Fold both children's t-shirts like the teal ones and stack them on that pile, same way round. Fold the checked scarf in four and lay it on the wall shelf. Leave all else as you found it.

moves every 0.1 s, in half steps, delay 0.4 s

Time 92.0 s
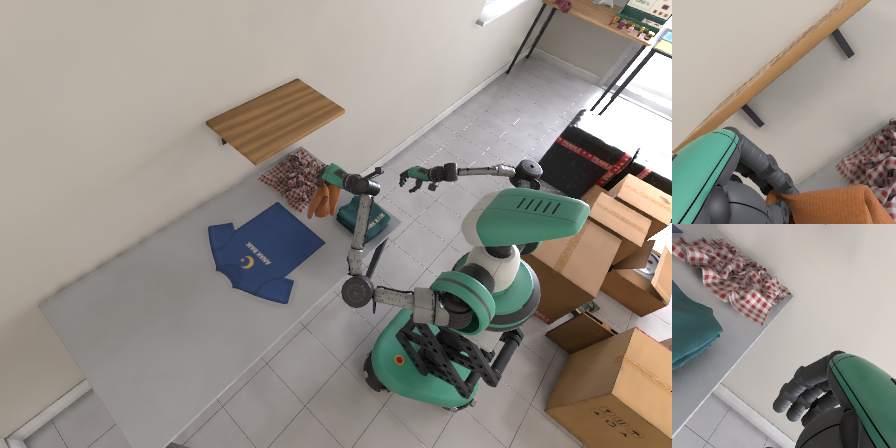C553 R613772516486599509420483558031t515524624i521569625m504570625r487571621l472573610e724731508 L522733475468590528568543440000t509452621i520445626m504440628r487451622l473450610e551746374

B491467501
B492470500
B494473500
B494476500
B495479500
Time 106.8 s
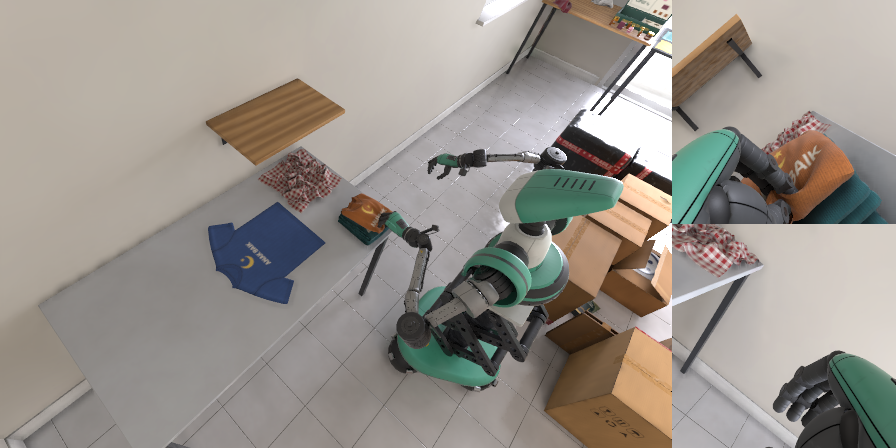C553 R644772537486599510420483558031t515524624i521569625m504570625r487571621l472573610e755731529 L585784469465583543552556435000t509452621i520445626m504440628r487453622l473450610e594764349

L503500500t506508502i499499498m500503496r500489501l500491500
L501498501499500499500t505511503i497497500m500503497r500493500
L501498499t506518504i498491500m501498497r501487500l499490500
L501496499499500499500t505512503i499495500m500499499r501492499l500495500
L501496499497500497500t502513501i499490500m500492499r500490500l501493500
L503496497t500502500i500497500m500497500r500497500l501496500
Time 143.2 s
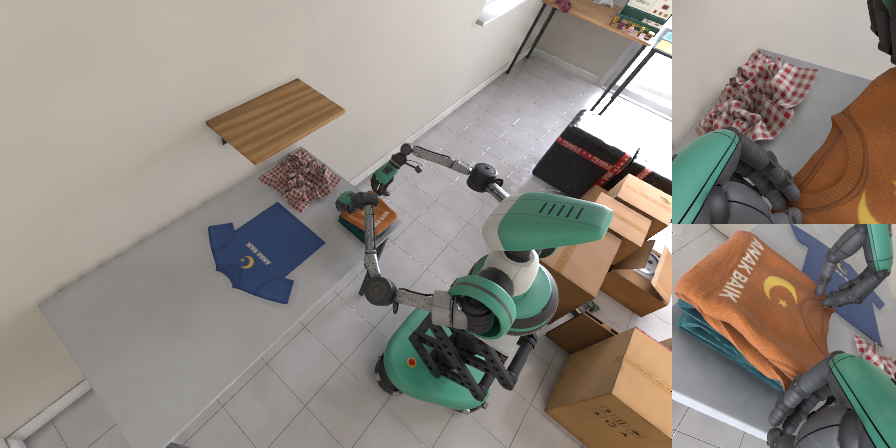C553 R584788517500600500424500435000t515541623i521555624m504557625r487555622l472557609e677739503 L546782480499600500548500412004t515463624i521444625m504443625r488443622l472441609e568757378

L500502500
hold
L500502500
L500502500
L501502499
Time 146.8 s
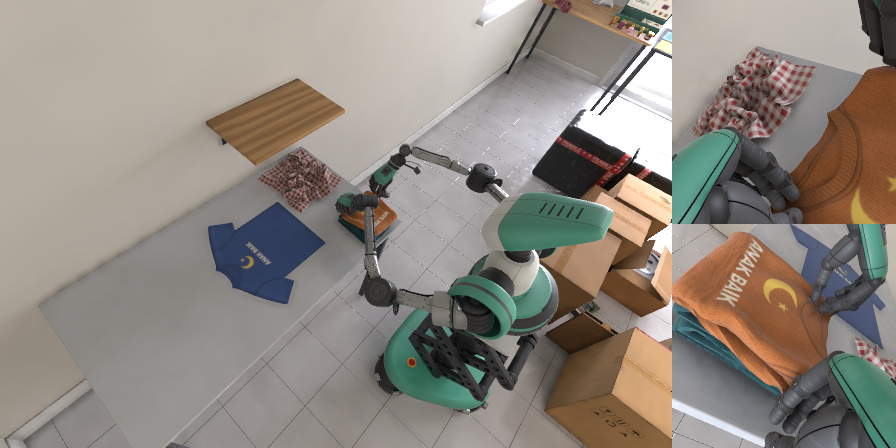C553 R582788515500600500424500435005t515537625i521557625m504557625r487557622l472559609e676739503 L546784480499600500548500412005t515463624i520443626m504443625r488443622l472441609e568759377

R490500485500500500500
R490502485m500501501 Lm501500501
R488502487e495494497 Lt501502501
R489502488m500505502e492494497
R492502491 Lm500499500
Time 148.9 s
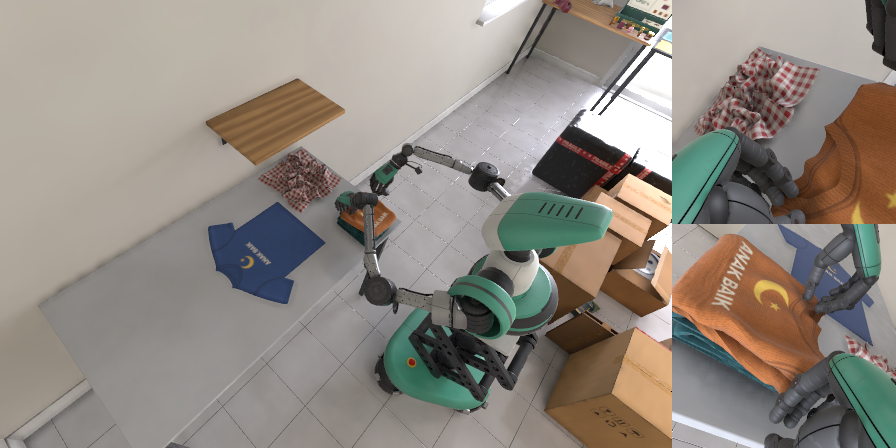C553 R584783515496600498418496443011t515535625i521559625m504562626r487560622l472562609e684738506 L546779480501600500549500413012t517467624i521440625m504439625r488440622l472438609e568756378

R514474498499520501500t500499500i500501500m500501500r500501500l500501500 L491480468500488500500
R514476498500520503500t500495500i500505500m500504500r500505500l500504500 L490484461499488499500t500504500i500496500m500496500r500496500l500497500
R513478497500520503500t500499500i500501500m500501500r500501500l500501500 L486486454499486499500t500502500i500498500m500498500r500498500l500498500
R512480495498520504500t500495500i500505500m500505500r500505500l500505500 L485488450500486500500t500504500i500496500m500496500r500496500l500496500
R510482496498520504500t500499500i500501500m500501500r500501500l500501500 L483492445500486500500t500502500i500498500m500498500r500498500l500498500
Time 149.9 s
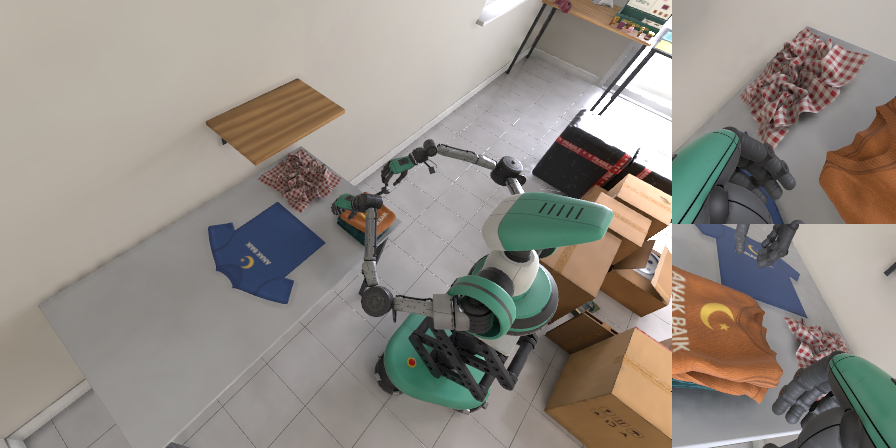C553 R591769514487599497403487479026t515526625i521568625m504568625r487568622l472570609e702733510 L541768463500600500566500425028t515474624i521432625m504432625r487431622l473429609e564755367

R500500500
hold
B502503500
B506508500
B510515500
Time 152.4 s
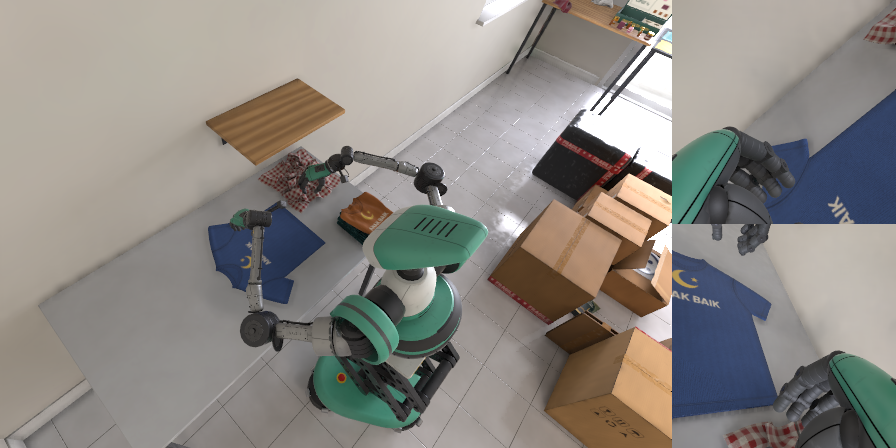C553 R499769491487599498402486485031t515524625i521570625m504570625r487571622l472572609e610732486 L446768435500600500569500427031t515476624i521430625m504430625r487429622l473428609e468754339

B504506500
hold
hold
hold
R500500500
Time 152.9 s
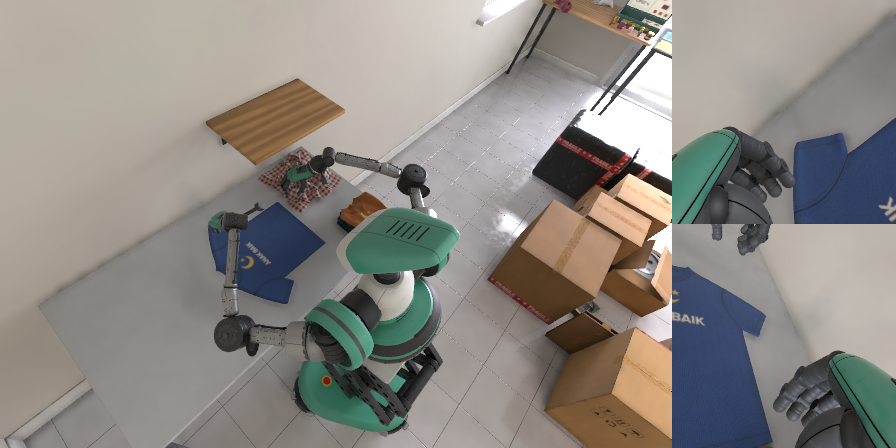C553 R486769488487599498402487485031t515524625i521570625m504570625r487571622l472572609e599732484 L433768432501600500569500427031t515476624i521430625m504430625r487429622l473428609e457754337

hold
hold
hold
R494500500500506500500 L494500508
R486502499500512497500 L485502516500498500500
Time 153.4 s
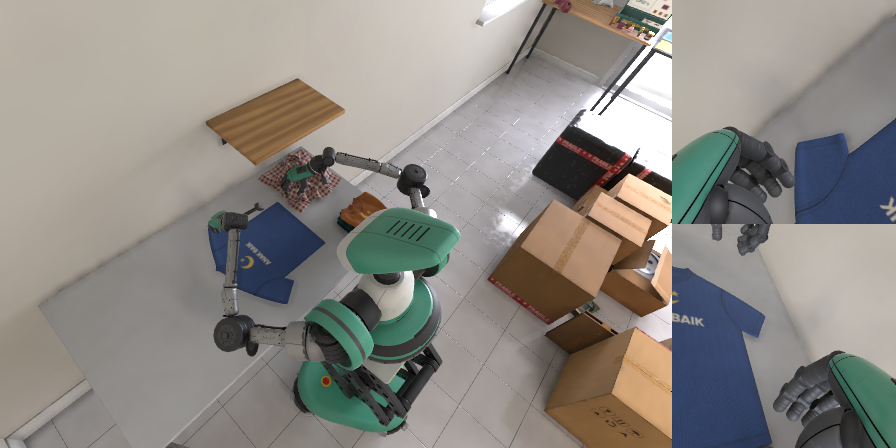C553 R486768488486599498402486485031t515524625i521570625m504570625r487571622l472572609e599732484 L433767432500600500569500427031t515476624i521430625m504430625r487429622l473428609e457754337

R480504499499520496500 L477506526500496500500
R476506500499526496500 L471508531500496500500
R473510500500528494500 L471512531500496500500
R473514500500528494500t500499500i500501500 L471516531501494501500t500501500l500499500
R474516501502528496500 L471520531501494501500
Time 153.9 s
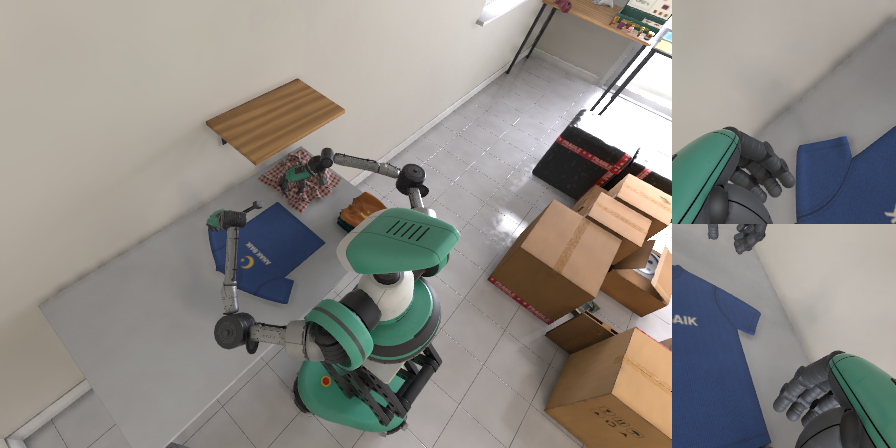C553 R484769488488599498401488494031t515524625i521570625m504570625r487571622l472572609e596731484 L430768435500600500570500428031t515476624i521430625m504430625r487429622l473428609e457754340

R476520503502528496500 L473520530500494500500
R479522503499530496500 L474522528
R479522503499530496500m500501500r500501500l501501500 L474524525500496503500i500499500m500499500r500499500
R479522503500528494500e466492492 L476526524500496503500
R480526505500528494500l500501500 L477528526501496501500
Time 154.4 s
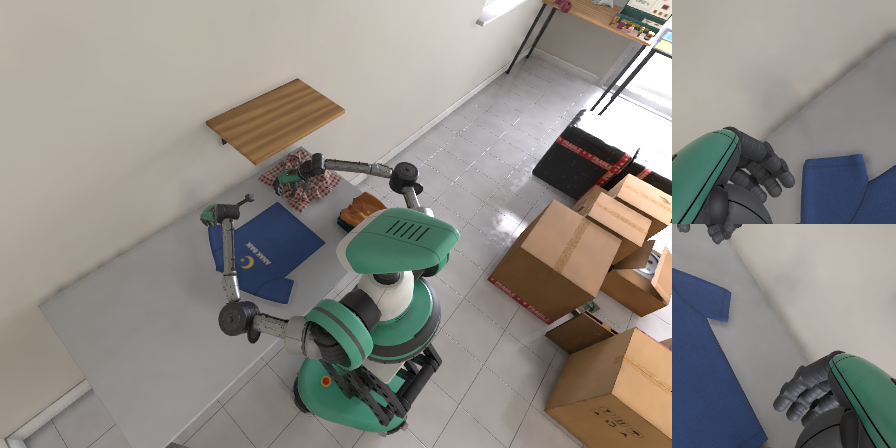C553 R477773489492600501402492518032t514523625i521571625m504570625r487571622l472572609e590730483 L423772443501600500573500431031t515476624i521430625m504430625r487429622l473427609e459753347

R480528507499528496500 L477532526
R481536506499528499500 L476538524
R481540506499528499500 L477542523
R484544506500528497500 L480546520
R488548505500522497500 L485548516
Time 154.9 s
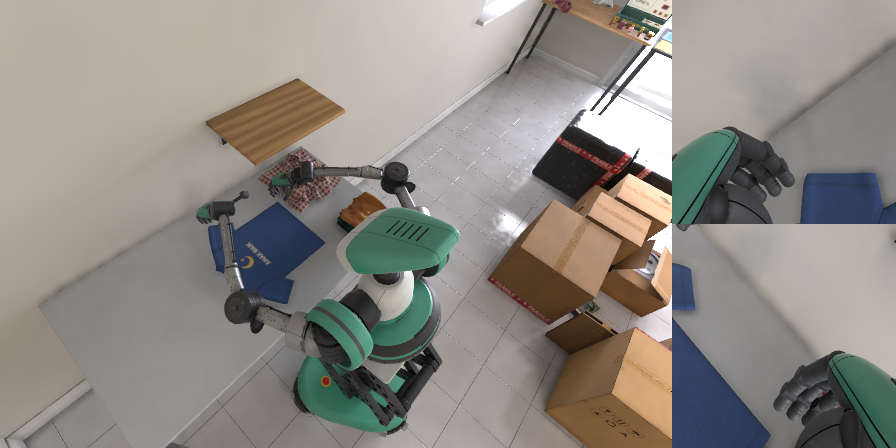C553 R472779490497600501410497544033t514523625i521571625m504571625r487572622l473573609e581729481 L416780451500600500575500434033t515477624i521429625m504429626r487428622l473427609e461752355

R494550503499516499500 L490550509
R499544501e488512495 L494542505
R500534500 L499530501
R500516500 L501516501
R501506499
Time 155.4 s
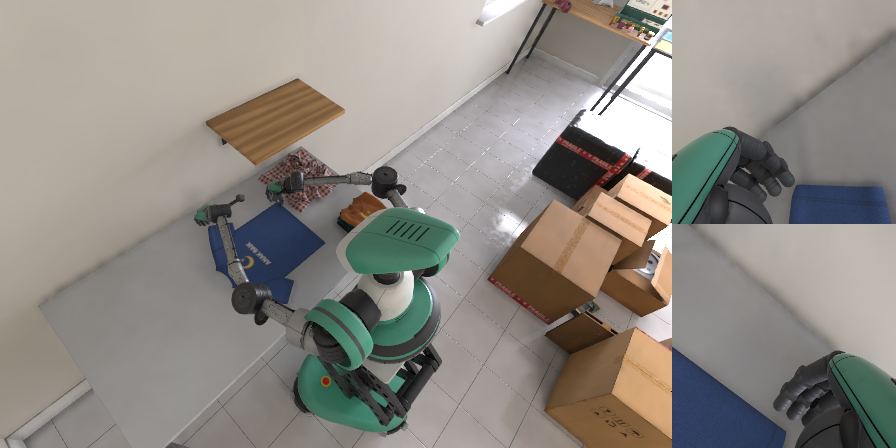C553 R467793492500600500424500565033t514523625i521571625m504571625r487572622l472574609e571734478 L411794456500600500575500434033t515477624i521429625m504429626r487428622l473427609e466753364

hold
hold
hold
R500498500500502500500
R500500500 L500502497
R500506500500500500500 L500506497
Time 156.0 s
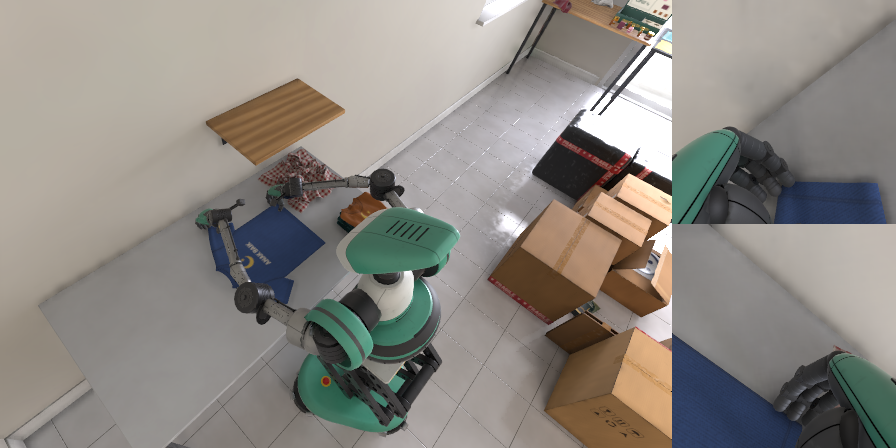C553 R467798492500600500425500566033t514523625i521571625m504571625r487572622l472574609e571735478 L410798457500600500575500434033t515477624i521429625m504429626r487428622l473427609e467754364

R501510499 L500510500
R501510499 L501510501
R500510500 L500510500
R500508500 L500508500
R501510499t501500500 L500508500
R500510500 L500508500
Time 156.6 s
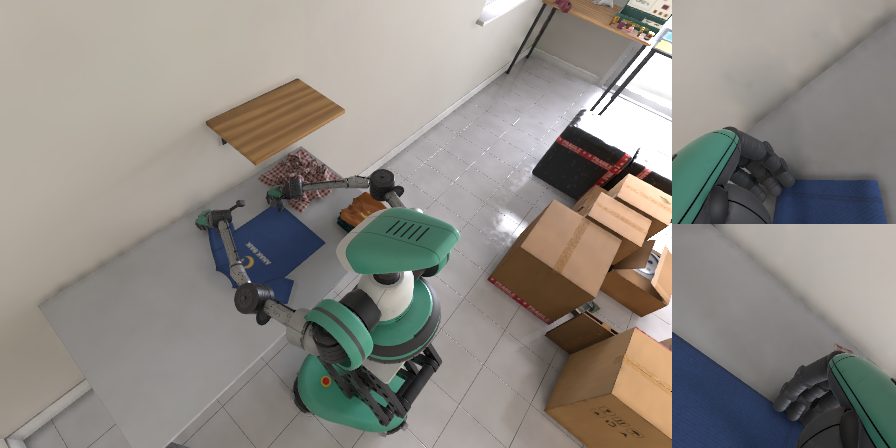C553 R467799492500600500425500566033t514523625i521571625m504571625r487572622l472574609e570736477 L410800457500600500575500434033t515477624i521429625m504429626r487428622l473427609e467755364

Rt501499500 L500510500t501501501
hold
R500508500
Rt502499500m501500500
R500510500 Lt501502500
L499510499
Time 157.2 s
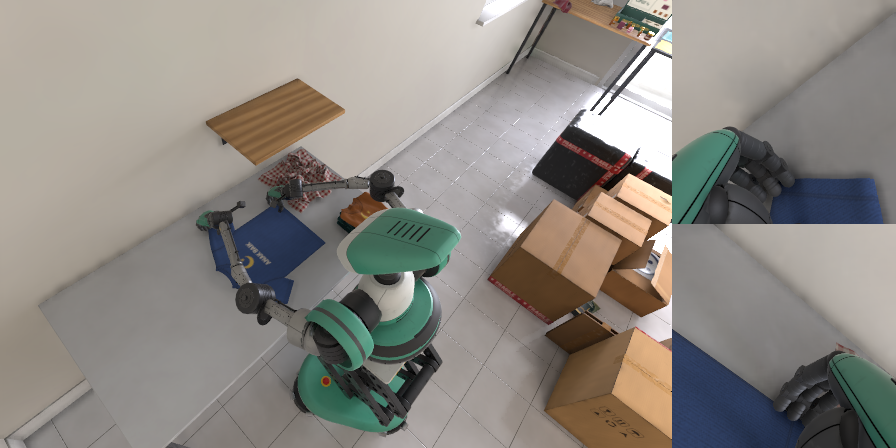C553 R467800492500600500425500566033t514523624i521571625m504571625r487572622l472574609e570736477 L410801457499600501575501434032t514476624i521429625m504429625r487428622l473427609e467755364

hold
R500508500t502498501 Lt502503501
hold
Rm499500500 Li500500501
Rt502498501
Rt501501500i500499500r500496500l500496500 Lt501499500m500501500r500504500l500503500
R501510499t501509498i500495499m500498499r500494500l500494500 L501510499t501492498i500503499m500503499r500507500l500506500
Rt502518496i500490498m500495499 Lt501486497i500507498m500505499l500506500
R501508499t503527491i500486496m500493498 L500510497t502480494i500510497m500506498
R501508499t503527490i499485496m500492498r500498500l500498500 L500508497t502477492i499513497m500507498
Rt502518493m500493499r500496500l500496500 L502506496t502480492i499511497m500506498r500502500l500502500
R503506497t501510496i500491498r500496500 L503506497t501485494i500509497m500506499r500503500l500503500
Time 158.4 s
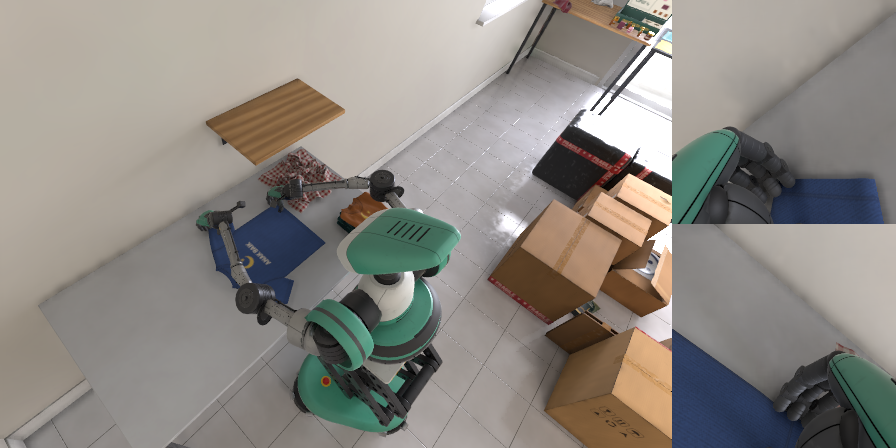C553 R468800492500600500425500566031t514524624i521570625m504570625r487569622l472570609e570737477 L411801457499600501575501434031t515476624i521430626m504430625r487432622l472429609e467755364

Rt501509497m501496500r500495500l501495500 L503508497t501490496r500504500l500504500
R504508499m501496500r500496500l501496500 L503508497t501489496i500510497m500504500
Rt500507498r500496500l500496500 Lt501491497r500503500l500503500
R503510497t500509496i499489497m500496499l500497500 L503510497t501488494i499513496m501504499l500503500
R503510497t500509497r500498500 Lt501489495i499513496r500503500l500503500
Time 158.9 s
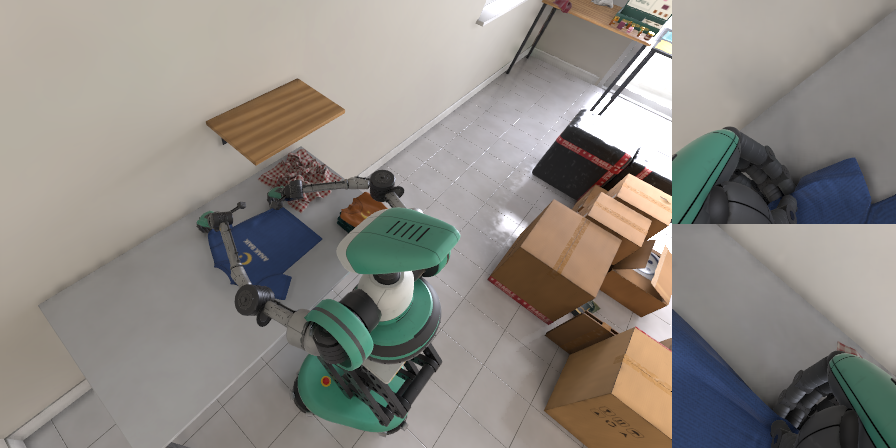C553 R468800491500600500425499566000t517546619i521560624m504561623r487562622l472564609e571737477 L411801456499600501575501434000t517453618i521439623m504440623r487437622l472435609e467756363

Rt501514493i499486495m500495498r500498500l500498500 L503510497t502485492i499515495m500505498
R504512499t501515493i499485495 Lt502484492i499516495
Rt502518491i499483494m500494498 L502510496t502483491i499517494m500506498r500501500l500501500
R504510499t502519490m500494498 Lt502482491r500501500l500502500
R506510497t502520490i500482493m500493498r500499500l500499500 L502512496i500518493m501506498r500502500
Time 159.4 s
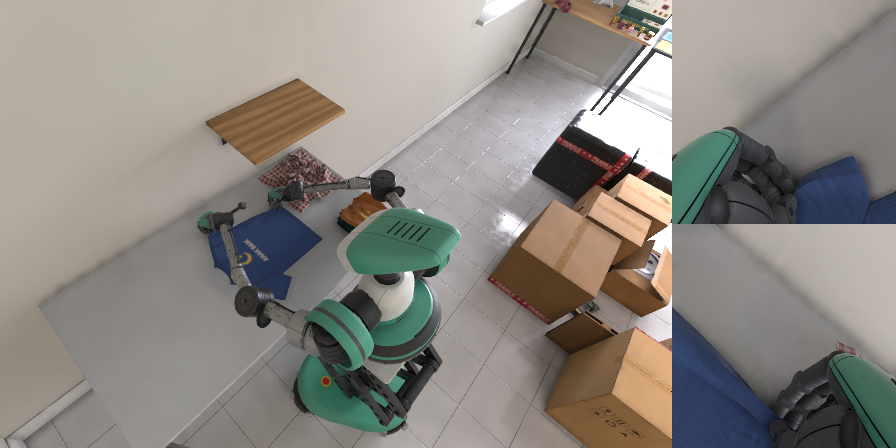C553 R468800491499600501425499566000t517546620i521560624m504559624r487558622l472559609e571737478 L411801456499600501575502434000t517452619i521439624m504442623r487441622l472439609e467757362

Ri500481493r500498500l500498500 L502512496i500518494
Rt502521489m500493497 Lt502481490l500501500
R501512499m500492497 Lt502481490m500507498r500501500l500501500
R501512499i498480493r500499500l500499500 L500512497i500519493r500502500l500502500
R501510499t502522489m501492497 Lt502480489m500507497
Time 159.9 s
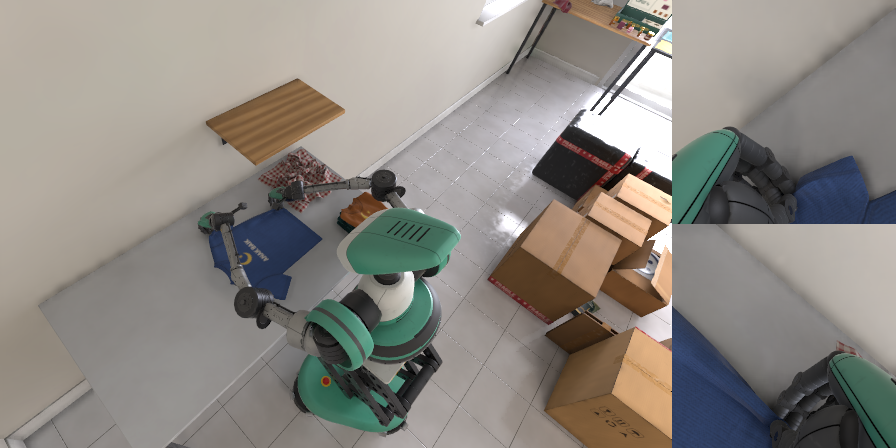C553 R469800491499600501425499566000t517546620i521560625m504558624r487556622l472558609e572737478 L412801456499600501575502434000t517452619i520439625m504443623r487443622l472442609e467757362

Ri497480492r500499500l500499500 Lt502479489i499520493m501507497l500502500
Ri496480492m501492497r500498500l500498500 L501512499i498520492r500501500
Rt503522488m500491496
Lm500508497r500501500l500501500
Ri499479491r500499500 Lt502479489i497520492
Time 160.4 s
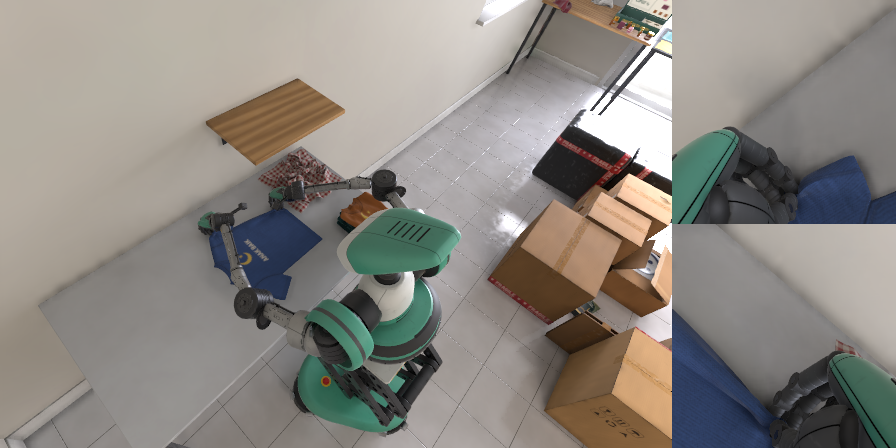C553 R469800490499600501425499566000t517547620i524558626m504557624r487554622l472556609e572737478 L412801455499600501575502434000t517451620i522440625m504445624r487446622l472444609e466757361

Lr500501500
Rl500499500 Lr500501500l500501500
R501508499t503522488i492485493r500499500 L500504497i499518492m501508496r500502500
R503506497501500501500i491487494 L500490494499500501500t503481489i500519492
R504500499503500503500 L505470493501500504500
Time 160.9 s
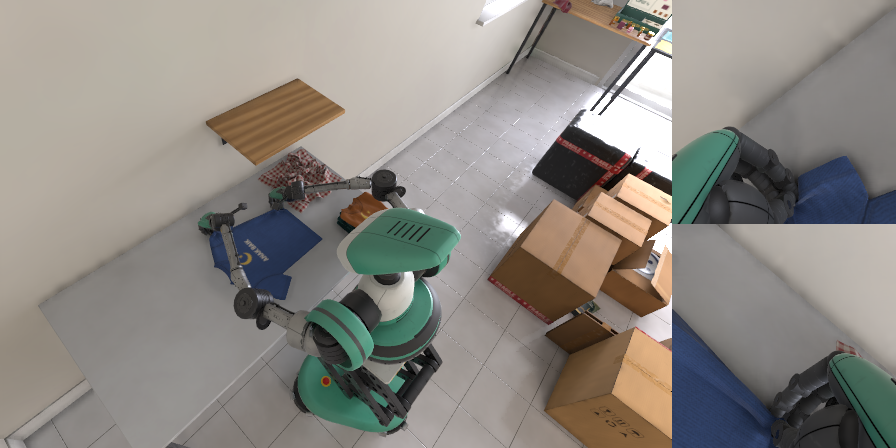C553 R469800490499600501425499566000t516547620i526556625m503556624r487552622l472554609e572737478 L412801455499600501575501434000t516448619i521443625m504445624r487447622l472446609e466757361

R509494498505500503500i495484492m502491496 L510450491504500504500
R507486496507500505500i496483492 L512440489505500506500l501501500
R506478495507500507500 L513438488505500506500
R506474495507500507500 L515440487507500507500
R507474496507500507500i499482492 L514442485507500507500
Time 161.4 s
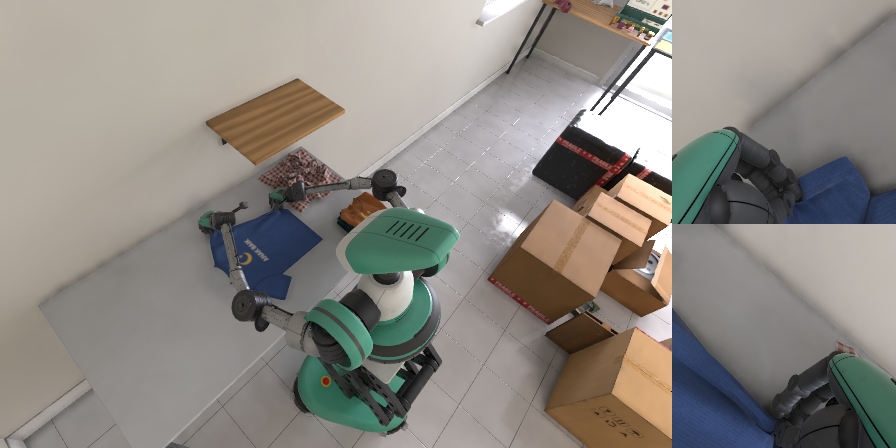C553 R470799490497600503425496566000t513549620i523555625m503557625r487551622l472553609e574736479 L413795454497600502575504434000t517447619i525445625m504445624r487449622l472447609e465758358

R507470496508500509500t507521489m501489495 L515442484507500507500
R506464495508500509500 L518442484508500509500
R504458496508500509500 L518444484508500509500e489492472
R504456496508500509500 L519444483508500509500e489490475
R506454495508500509500t505522488r500499500e515480505 L519442483508500509500e490492477
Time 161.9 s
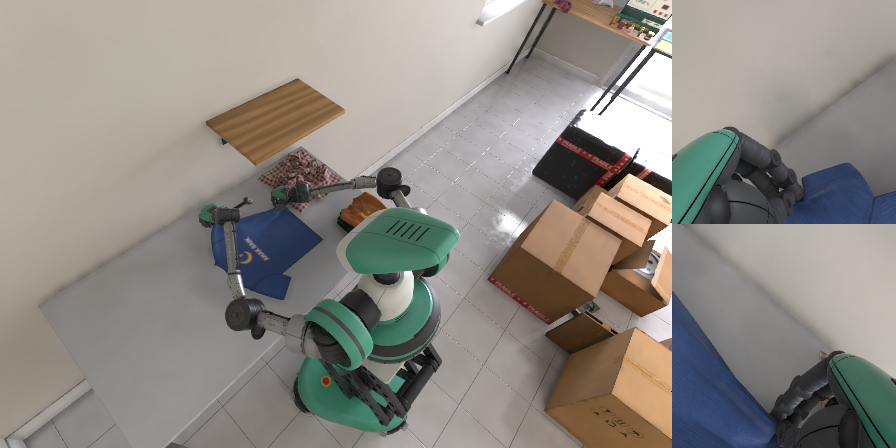C553 R471792489490599510426486565000t513549620i524555625m504558626r487551622l472553609e578735480 L417778451490599509574513434000t517447619i525445625m504445624r487449622l473447609e461757351

R506452495508500509500l500499500 L519444483508500509500
R506452495508500509500 L519442483508500509500
R507452493509500510500m500488494 L519444483508500509500
R509450492509500510500 L519444483508500509500
R510450493508500509500 L518444481508500512500
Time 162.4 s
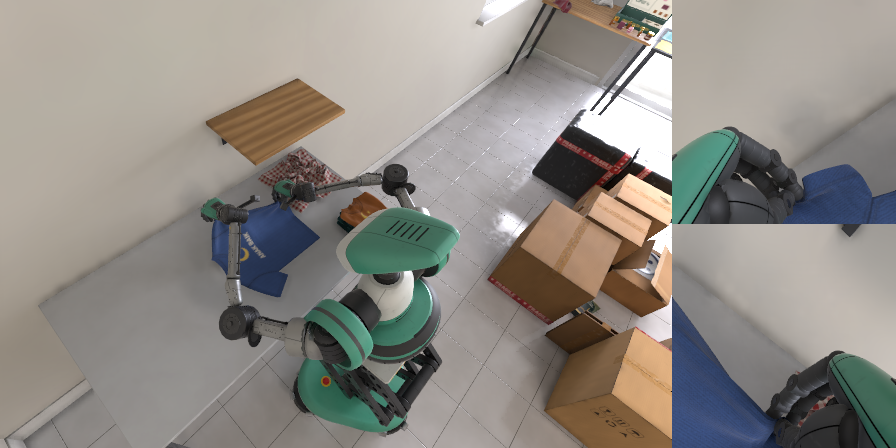C553 R472781488482597517427475564000t514549620i525555625m505558626r487550622l472553609e582732481 L421764447482597516573524436000t517447619i525445625m504445624r487449622l473448609e459756345

R509450492508500509500e518482502 L521444481508500512500
R510448491509500510500e514482501 L521444481508500509500
R512446489509500510500e514484501 L521444481508500509500
R512446489509500510500e518488502 L521444481509500510500
R510444491509500510500e514486501 L519444483509500510500
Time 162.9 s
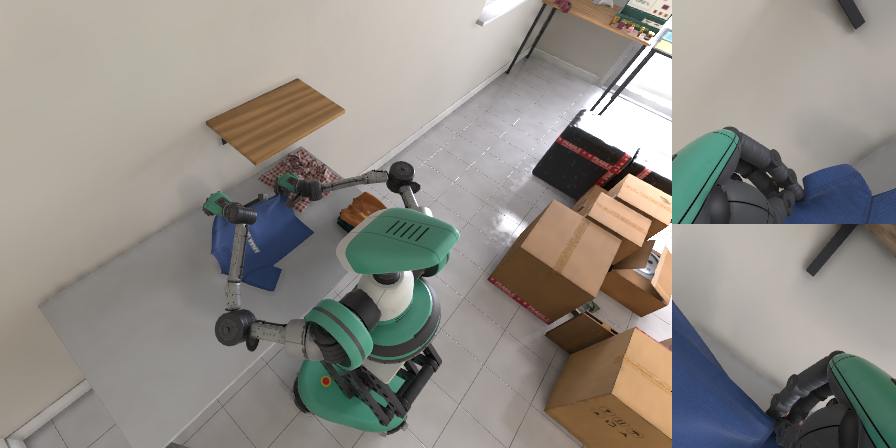C553 R474768487473593525430464561000t513549620i525555625m504558626r487550622l472552609e587728482 L426749442472593524570537439000t517447619i525445625m504445624r487449622l473448609e457754341

R510444491509500510500e514486501 L518444484509500510500
R510444491509500510500e514488501 L515444484509500510500
R510444491509500510500e513484499 L514442485509500510500
R509442492508500509500 L515440487508500509500
R507444493507500507500 L513442488507500507500
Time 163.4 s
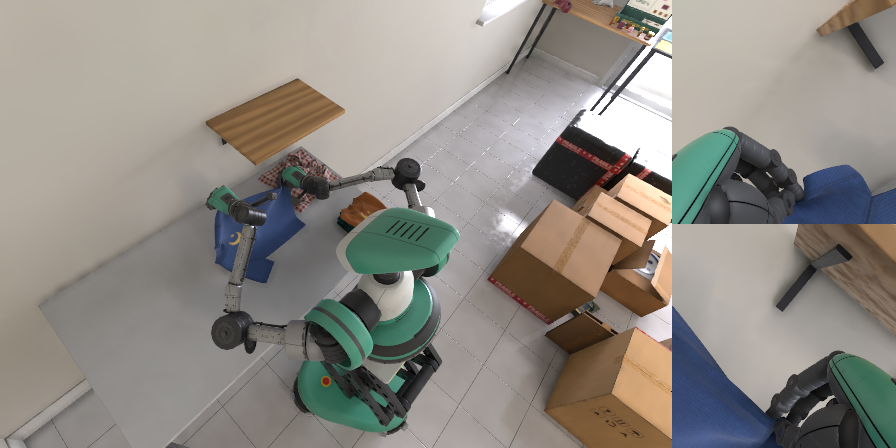C553 R476751484463587534435450557000t513549620i525555625m504558626r487550622l472552609e592723483 L432731437462587532565550443000t517447619i525445625m504445624r487449622l473448609e456750337

R507444493507500507500 L512442489507500507500
R506442495508500509500 L510442491507500507500
R506442495507500507500 L512440492508500509500e496472504
R507440496507500507500 L510440491508500509500
R507440496507500507500 L509440492507500507500
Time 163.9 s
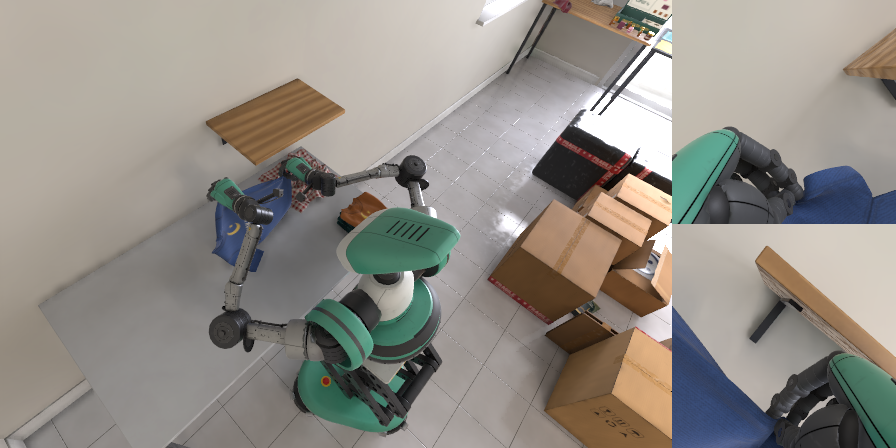C553 R479735482456580540440440553000t513549620i525555625m504558626r487550622l472552609e594719482 L435715434455581539561559447000t517447619i525445625m504445624r487449622l473448609e455745338

R504438496508500509500e504478496 L507440493507500507500
R503446497507500507500 L506446495507500507500
R503460497505500506500 L504458496
R503478497 L503476497503500503500
R501490499 L501490499
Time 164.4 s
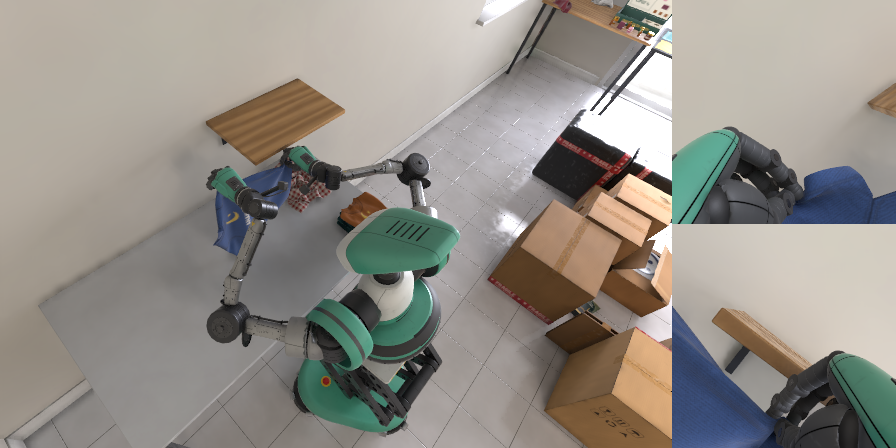C553 R480720481451575544444433549000t513549620i525555625m504558626r487550622l472552609e595716482 L437700433450575544556566451000t517447619i525445625m504445624r487449622l473448609e454739340

hold
hold
B500501500
B500506500
B500516500
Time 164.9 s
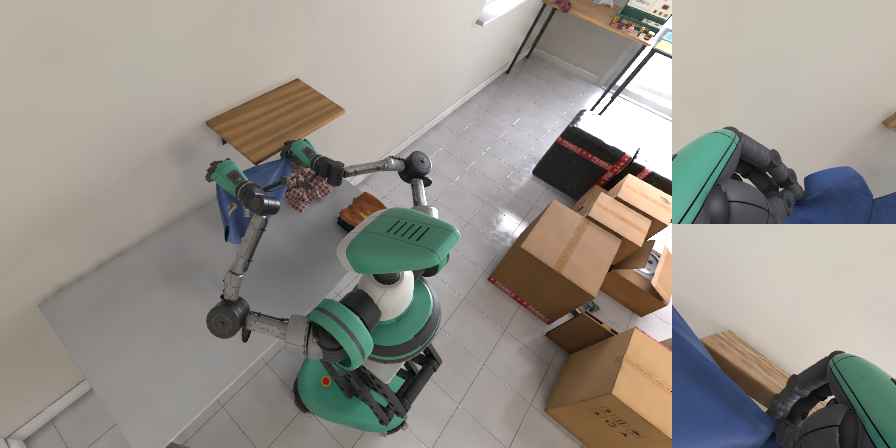C553 R480712481448571547446430547000t513549620i525555625m504558626r487550622l472552609e595713481 L438693432448572546554570453000t517447619i525445625m504445624r487449622l473448609e454735341

L496500496 B500527500
B500537500
B500546500
R496498496 B500552500
B500556500
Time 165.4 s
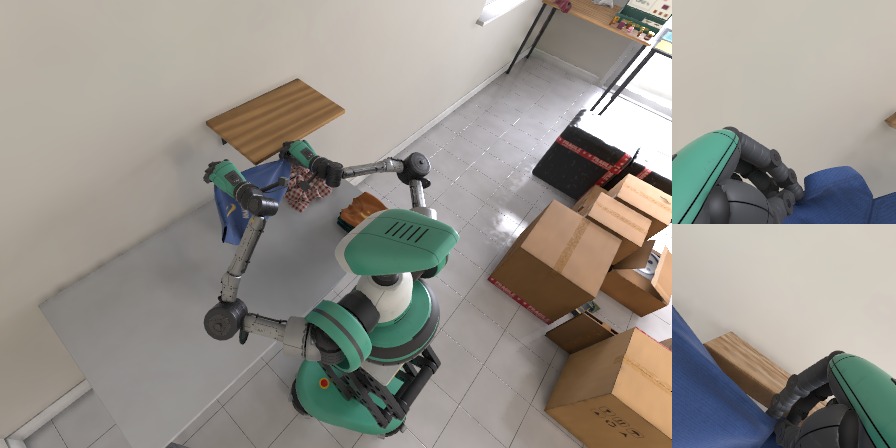C553 R478713478448571546447430548000t513549620i525555625m504558626r487550622l472552609e593713479 L436693430447572545554570453000t517447619i525445625m504445624r487449622l473448609e452735339

B500559499
B500561499
B500560500
B500557500
B500552500
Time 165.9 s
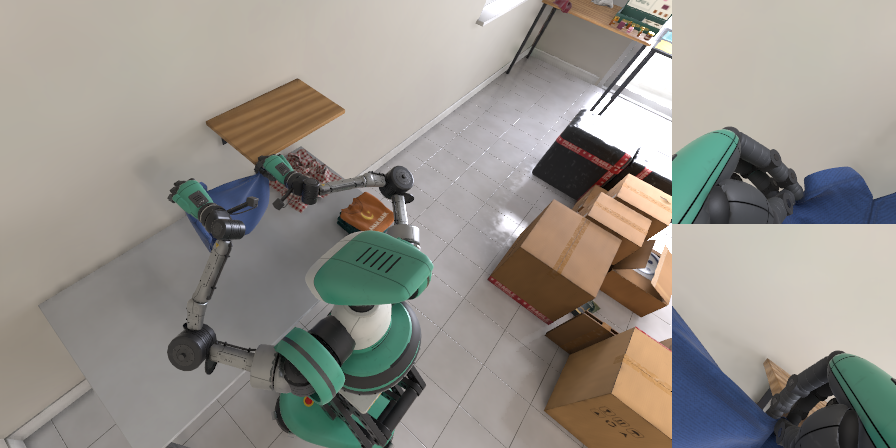C553 R459712457448572547446430547000t513549620i525555625m504558626r487550622l472552609e576713460 L417693408447572546554570453000t517447619i525445625m504445624r487449622l473448609e435735320

B500546500
B500537500
B500528500
B500517500
B500507500
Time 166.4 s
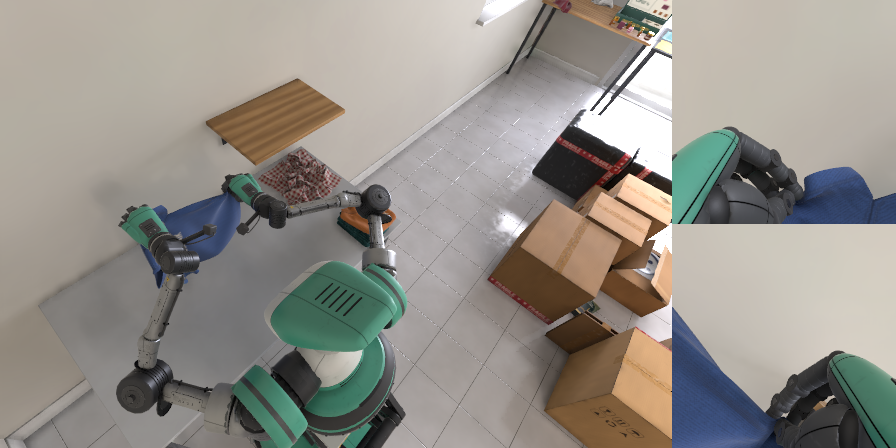C553 R438712434448571547446430547000t513549620i525555625m504558626r487550622l472552609e555713436 L395693385448572546554570453000t517447619i525445625m504445624r487449622l473448609e414735297

L505498506499500501500
hold
hold
hold
hold
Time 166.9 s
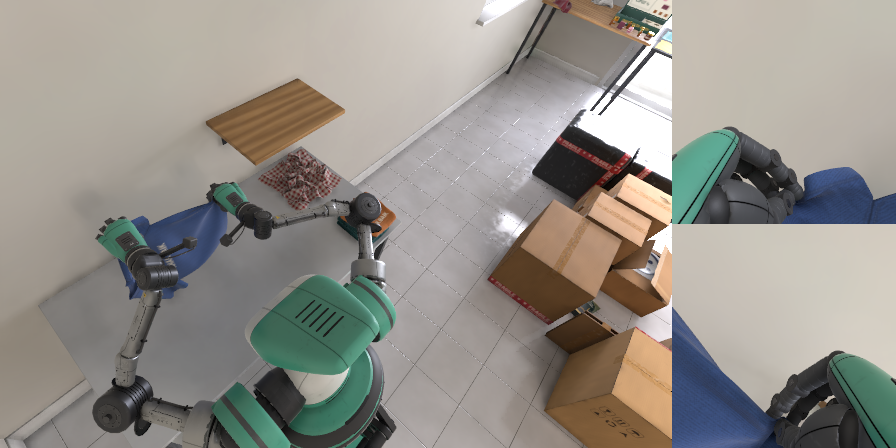C553 R431712426448571547446430547000t513549620i525555625m504558626r487550622l472552609e547713426 L388693377448572546554570453000t517447619i525445625m504445624r487449622l473448609e405735287

hold
hold
R493496507500496500500 L497496500500498500500
R479492513501492501500 L490492498501494501500
R466488519501488501500 L483488499501492501500
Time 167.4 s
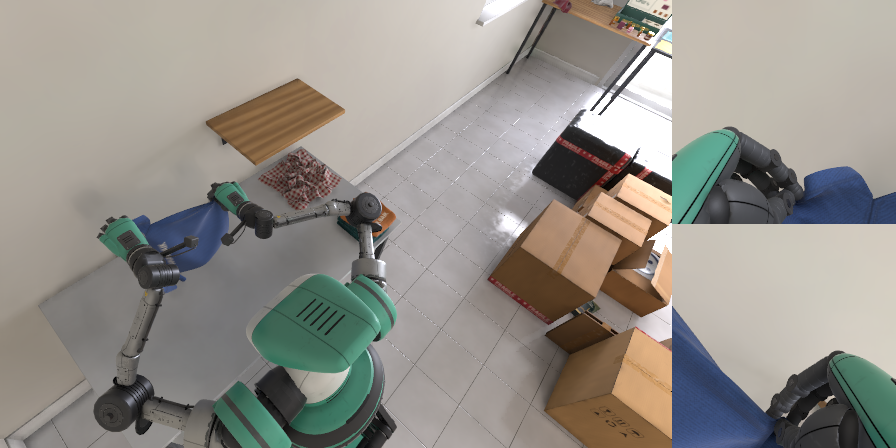C553 R431712426448571547446430547000t513549620i525555625m504558626r487550622l472552609e547713427 L389693377447572546554570453000t517447619i525445625m504445624r487449622l473448609e405735287

R458488525501486504500 L479486500501490501500
R455488524501484504500 L476486500501490501500
R453490523501482504500 L475488499503490503500
R452490521501482504500e479500497 L476492500503488503500
R452492521503484503500e478496496 L476494500503488503500
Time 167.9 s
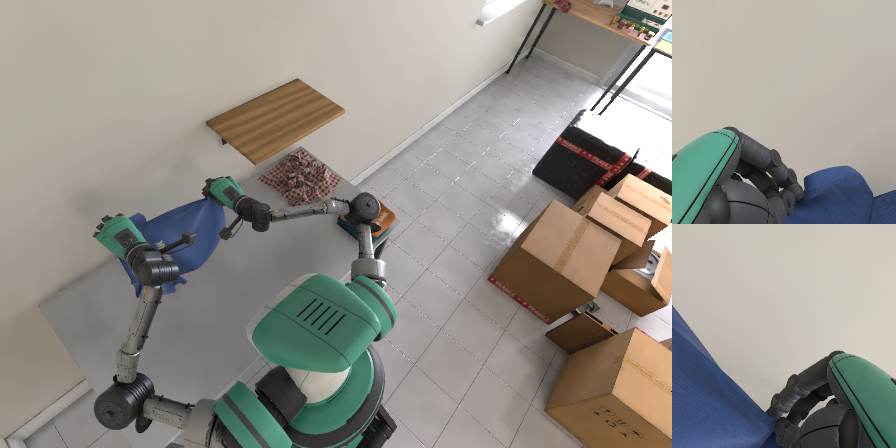C553 R426710429444571544444429543000t513549620i525555625m504558626r487550622l472552609e546714427 L386691377445571544555570455000t517447619i525445625m504445624r487449622l473448609e405734288

R452494521503484503500 L474494501501490501500
R451498520501482504500 L473494503501490501500
R449500518501482504500 L473498503501488504500
R447498518501484504500 L471500504500488503500
R441502515501484504500 L467502505501490501500
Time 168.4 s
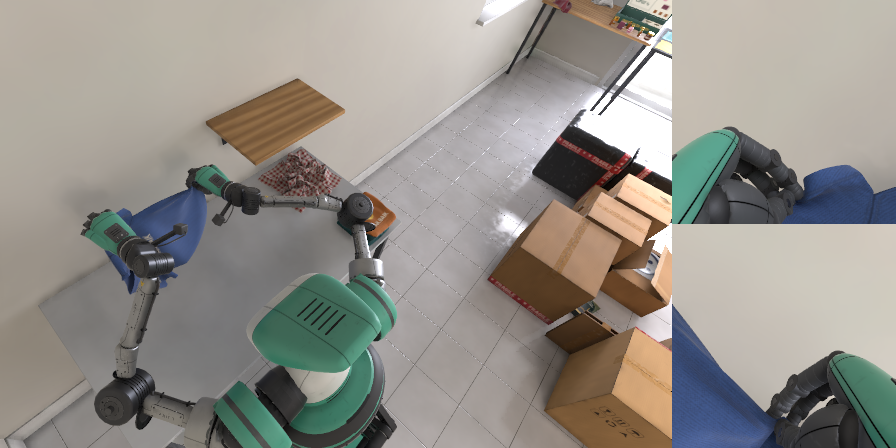C553 R412708435436569535440427533000t513549620i525555625m504558626r487550622l472552609e540714426 L379689378439569539558572463000t517447619i525445625m504445624r487449622l473448609e406732289

R437504514501484504500 L463504506501490501500
R436508512501484504500e446488479 L461508508501488501500
R440510511503484503500e450484475 L467510508501488501500
R457512506501484501500e460488479 L476512506501490501500
R474510504500486503500e477496486 L487514504501492501500
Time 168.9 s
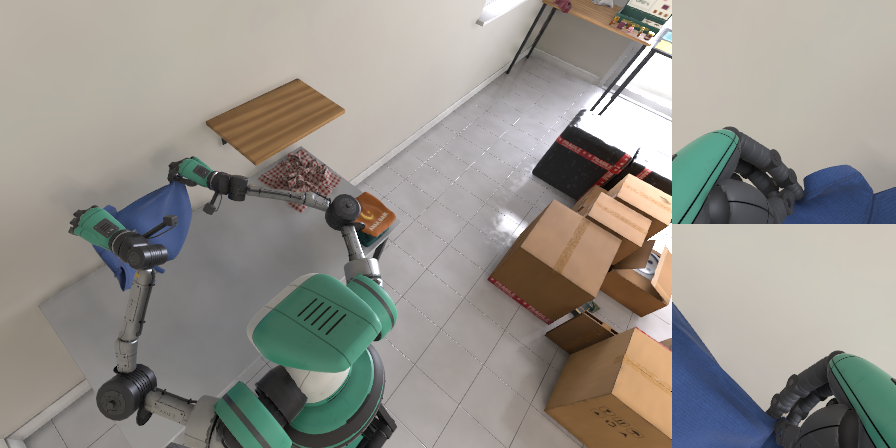C553 R397708439430567525437425523000t513549620i525555625m504558626r487550622l472552609e530715424 L370689379434568533560573469000t517447619i525445625m504445624r487449622l473448609e406731292

R493518504e489510499 L506524500500494500500
R504528502500498497500e503514506 L523530496499496499500
R516542499500500494500 L536540492497498497500
R519544497499500496500 L543540491499498496500
R522542494497500494500 L544540493497498494500e499514493
